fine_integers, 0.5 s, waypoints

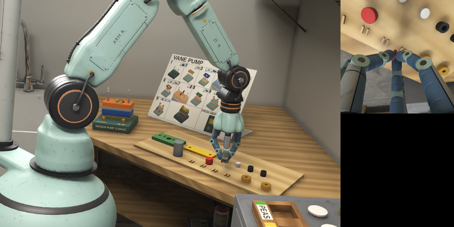R 383 -223 68, 1 -1 -100, 1 -100 1, 1, tips 0 -14 146, 6 2 147, -5 2 148. Base. Camera -626 -762 558, 76 57 -31, 62 -78 7
38258,-22272,6782,31335,171,137,65,0,-1384,14613,553,171,14736,-499,194,14751,0,0,0

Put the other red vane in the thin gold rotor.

41973,-3667,14559,31094,2686,226,988,0,10,13902,-1609,-963,13176,1691,-939,13192,14,2,-2
